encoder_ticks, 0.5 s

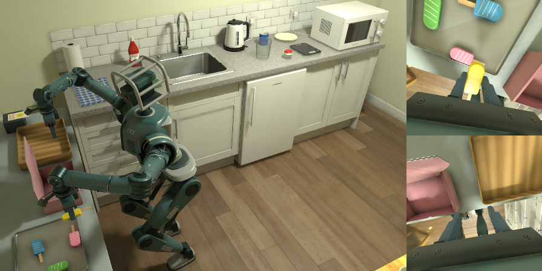R joints 129 34 -106 90 -58 97 -126, 452 -159 1026, 0 0 -100, -2 -100 0, 59. L joints 125 57 -115 95 -71 93 -138, 465 324 935, 0 -2 -100, 14 -99 2, 33. Torso joints 243. Base. Camera 390 1397 2000, -35 -73 -59, -90 44 0
3521,2432,840,3067,1389,3157,615,59,3468,2698,742,3124,1244,3105,483,33,243,0,0,2048

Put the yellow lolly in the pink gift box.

3521,2433,840,3068,1389,3156,616,59,3442,2566,770,3140,1285,3058,521,32,244,0,0,2048
